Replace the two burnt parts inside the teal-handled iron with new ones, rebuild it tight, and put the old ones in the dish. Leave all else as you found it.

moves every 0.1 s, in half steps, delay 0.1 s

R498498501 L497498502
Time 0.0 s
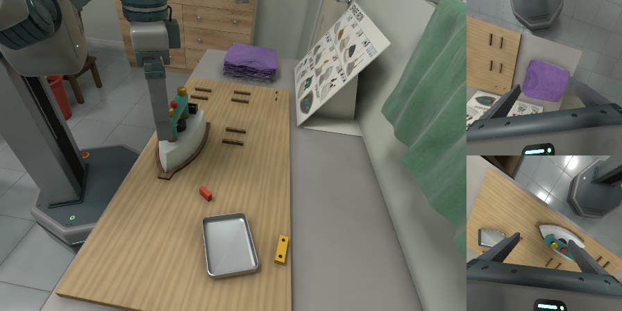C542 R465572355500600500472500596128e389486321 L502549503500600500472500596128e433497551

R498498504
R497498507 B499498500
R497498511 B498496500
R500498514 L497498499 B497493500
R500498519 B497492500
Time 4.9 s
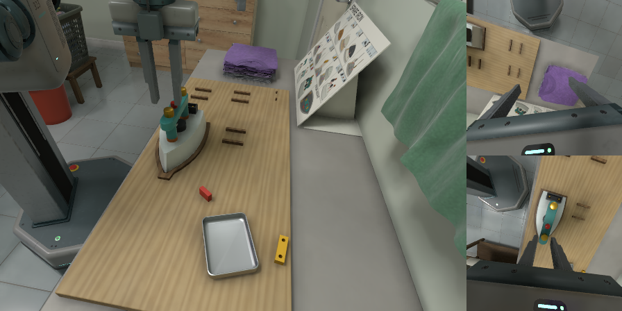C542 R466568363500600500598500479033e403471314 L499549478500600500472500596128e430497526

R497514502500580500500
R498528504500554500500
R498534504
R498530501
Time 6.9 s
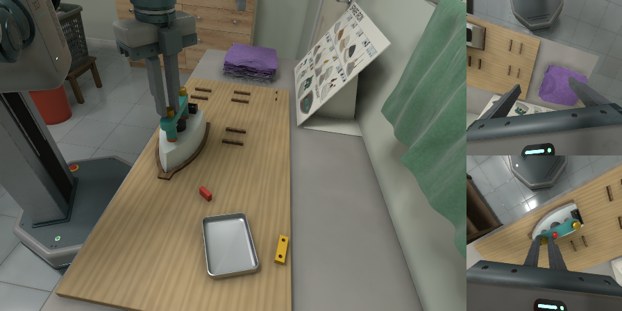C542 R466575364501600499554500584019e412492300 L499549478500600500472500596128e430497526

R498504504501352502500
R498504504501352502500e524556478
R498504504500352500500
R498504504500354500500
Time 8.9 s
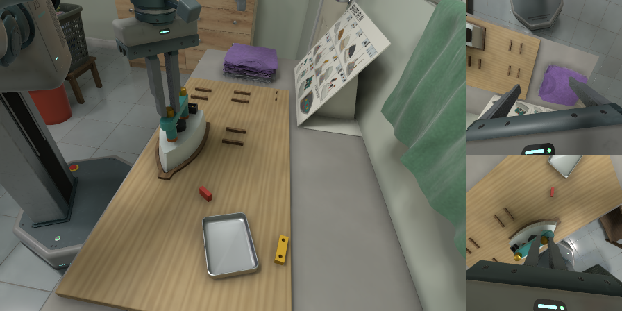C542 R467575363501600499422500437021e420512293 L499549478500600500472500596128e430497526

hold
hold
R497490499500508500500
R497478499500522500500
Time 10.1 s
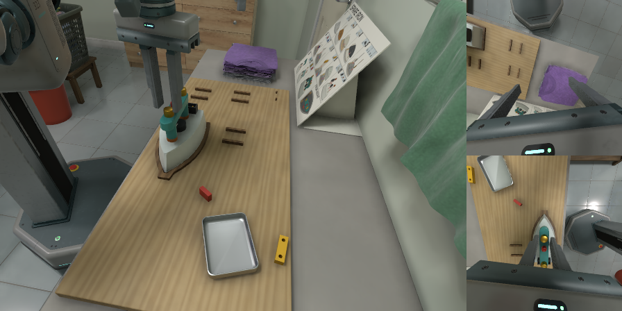C542 R466573364500600500412500547030e417505295 L499549478500600500472500596128e430497526

R498496501500648500500
R497498502500648500500
R498496501500646500500e489460516
R497498502500646500500
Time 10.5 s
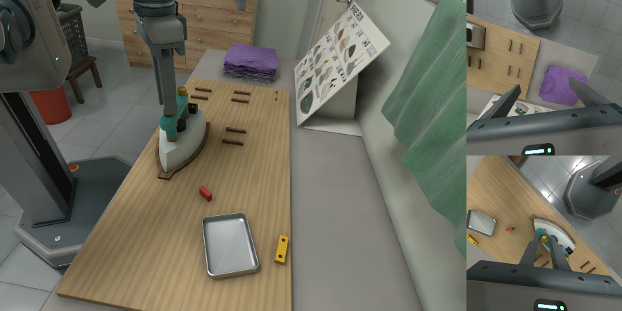C542 R466573364500600500473500596030e414499297 L499549478500600500472500596128e430497526

R498498501500646500500
R498498501500646500500
R498496501500648500500
R497496502500648500500
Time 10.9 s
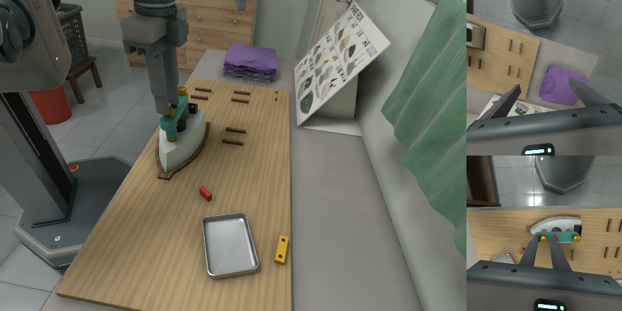C542 R466573364500600500550500587030e411491301 L499549478500600500472500596128e430497526

R497496499500648500500
R497498499500646500500
R498504501499630498500e486444542
R498516501499604498500
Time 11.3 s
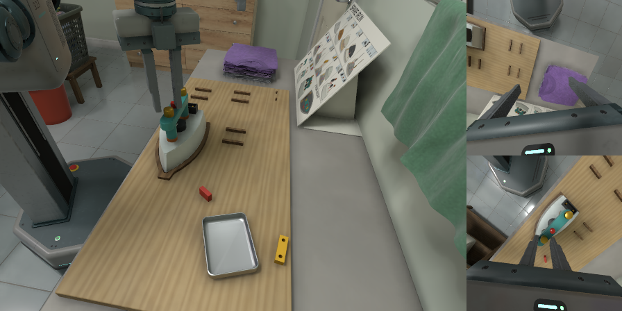C542 R466573364500600500598500519030e408480307 L499549478500600500472500596128e430497526

R497522502499568498500
R498518501502538499500
hold
hold
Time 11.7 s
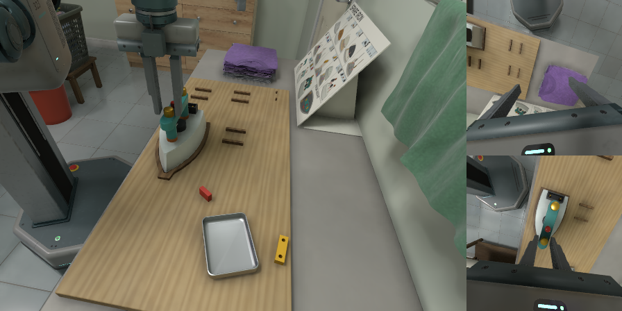C542 R467576364500600500600500496030e408477310 L499549478500600500472500596128e430497526

R496498500500500500470
hold
hold
hold
R497498502500476500500
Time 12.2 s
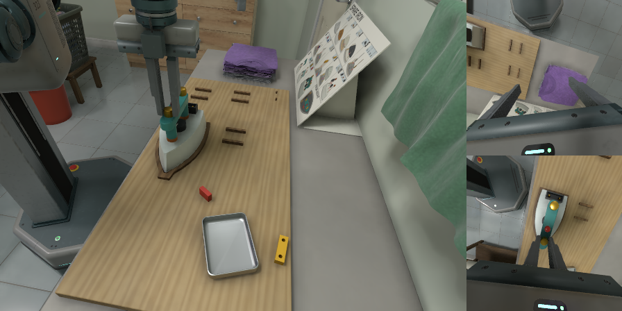C542 R466576364500600500600500496019e408477310 L499549478500600500472500596128e430497526

R497498502500430500500
R497498502500388500500
R497498502500360500500
R497498502500350500500
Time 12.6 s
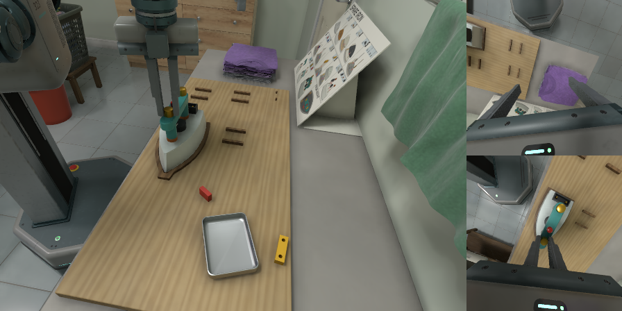C542 R466576364500600500591500541019e410484305 L499549478500600500472500596128e430497526

R497498502500348500500
R498498501500346500500
R498498501500346500500
R498498501500346500500
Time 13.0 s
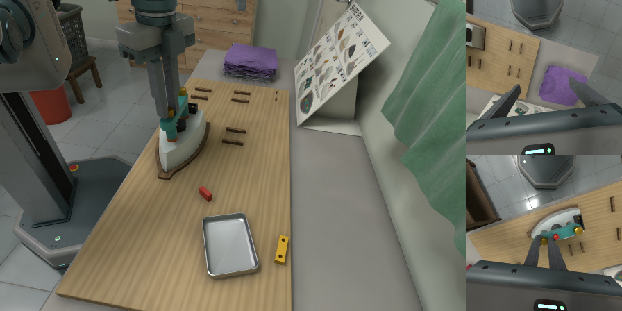C542 R466576364500600500541500591019e413494299 L499549478500600500472500596128e430497526

R499498503500346500500
R498498504500346500500
R498498504500346500500
R498498504500346500500
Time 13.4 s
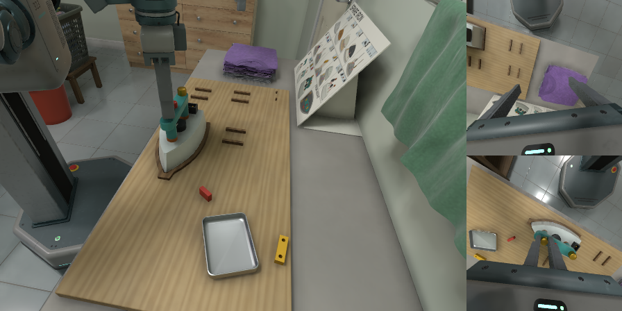C542 R466576363500600500459500591019e415502296 L499549478500600500472500596128e430497526

R498498504500346500500e519542488
R498498504500346500500
R498498504500346500500
R498498504500346500500
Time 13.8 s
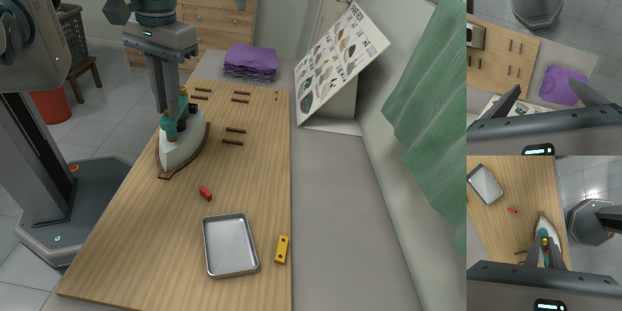C542 R466576363500600499405500531019e418508294 L499549478500600500472500596128e430497526

R498498504501346502500
R496498505501346502500
R496498505501346502500e513528494
R496498505501346502500
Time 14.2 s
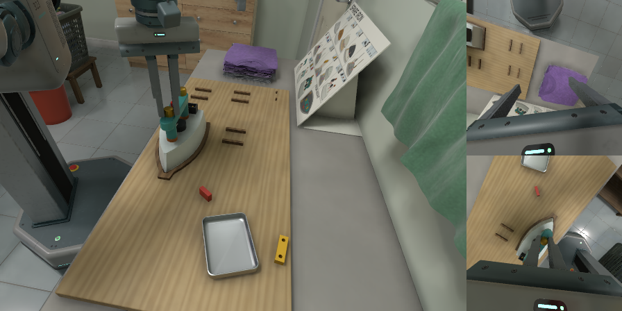C542 R467576363500600499413500451019e419511293 L499549478500600500472500596128e430497526

R496498505501346502500
R496498505501346502500
R495498503500346500500
R495498503500346500500
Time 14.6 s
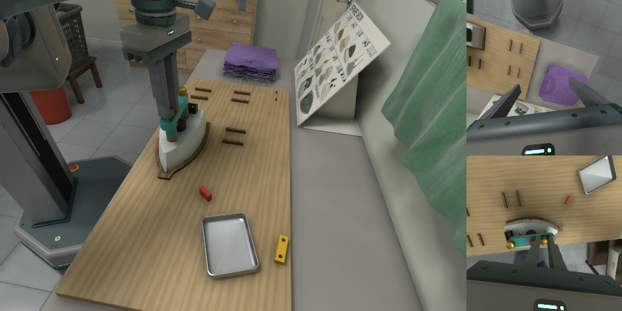C542 R467576363500600500478500402019e420515293 L499549478500600500472500596128e430497526

R495498503500346500500e511520498
R495498503500372500500
R497498502500416500500
R497498502500458500500
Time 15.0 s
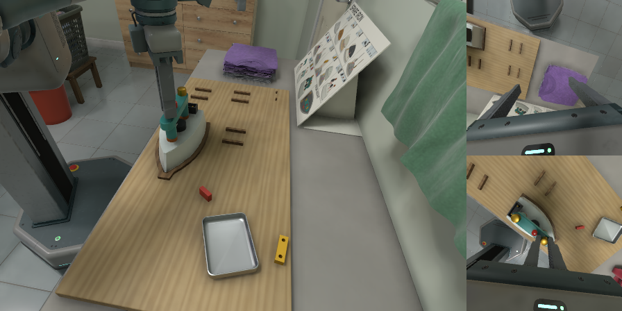C542 R467576364501600500553500415019e421517292 L499549478500600500472500596128e430497526

hold
hold
hold
R497498502500500500511
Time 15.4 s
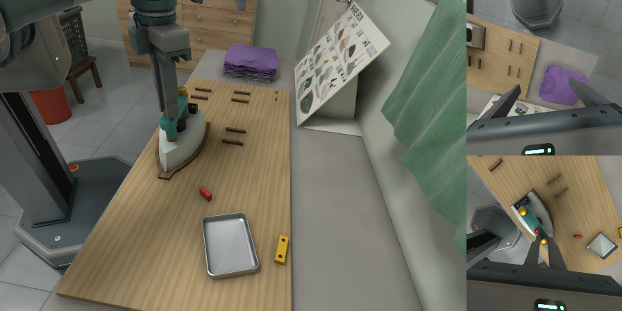C542 R467576364500600500563500422019e421517292 L499549478500600500472500596128e430497526

hold
hold
hold
R498496501500504500500
R498486501500516500500
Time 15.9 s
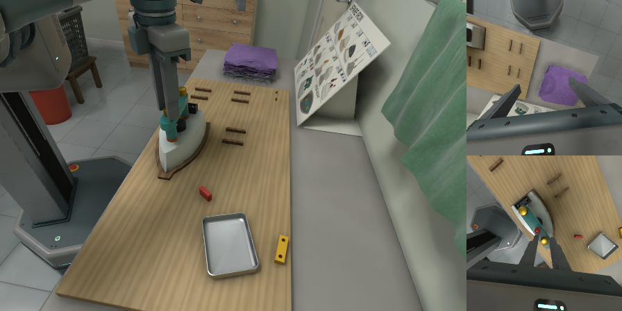C542 R466576364500600500563500422030e421517292 L499549478500600500472500596128e430497526

R497474502500536500500
R497474502500572500500
R497482502500604500500
R497492502500630500500
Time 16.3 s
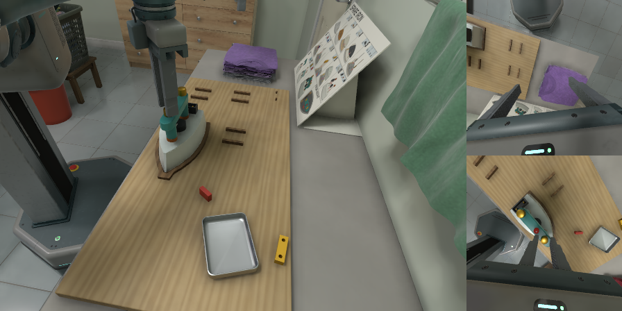C542 R466573364500600500543500410030e421515293 L499549478500600500472500596128e430497526

R497496499500640500500e496484505
R498496501500644500500
R498498501500646500500
R498498501500646500500e497480507
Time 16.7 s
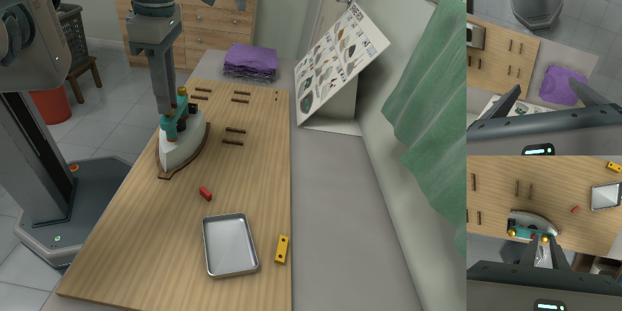C542 R466572364500600500461500408030e419512293 L499549478500600500472500596128e430497526

R497498502500646500500
R497498502500646500500
R497498502500646500500e495478508
R497496499500646500500
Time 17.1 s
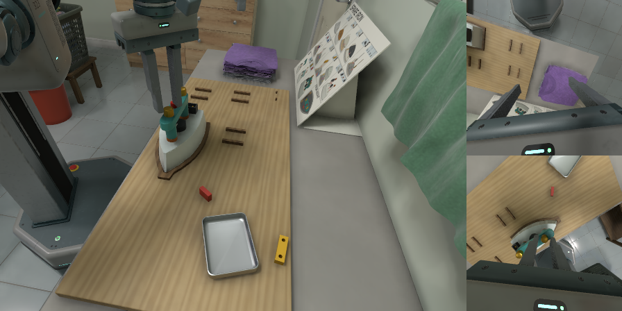C542 R466573364500600500411500454030e418509294 L499549478500600500472500596128e430497526

R498496501500646500500
R497496499500646500500
R497498502500646500500
R497498502500646500500e490466514
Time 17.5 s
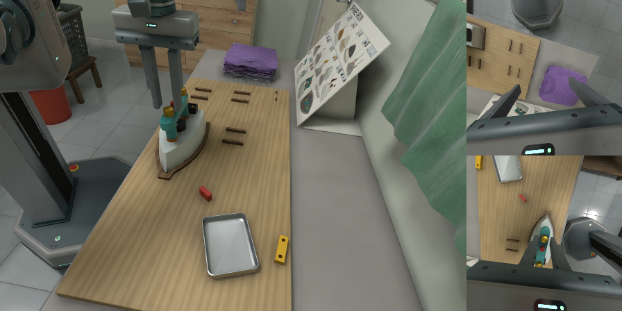C542 R466572364500600500405500531030e416504295 L499549478500600500472500596128e430497526

R497498502500646500500
R498498501500646500500
R497498499500646500500
R497496499500646500500
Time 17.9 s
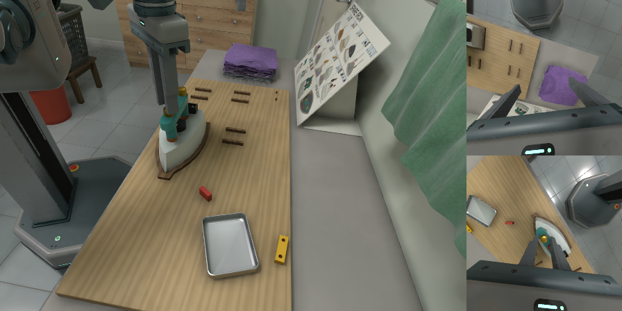C542 R466573364500600500455500590030e414498297 L499549478500600500472500596128e430497526

R498496501500646500500e486450523
R498496501500646500500
R498498501500646500500
R498498501500646500500
